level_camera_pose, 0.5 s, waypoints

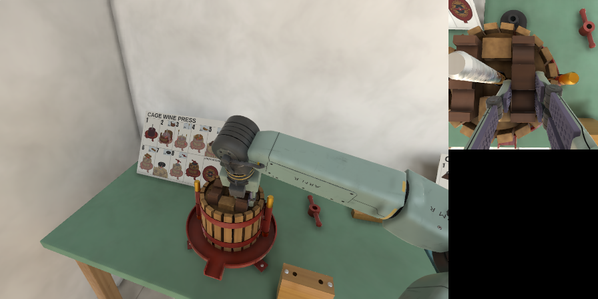R 55 397 432, 14 90 42, 95 0 -30, 29. Base. Camera 616, 0 51 86, 100 0 0
R514599358514590542595500470029 B500500500

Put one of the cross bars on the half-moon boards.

R514599358514590542595500470045
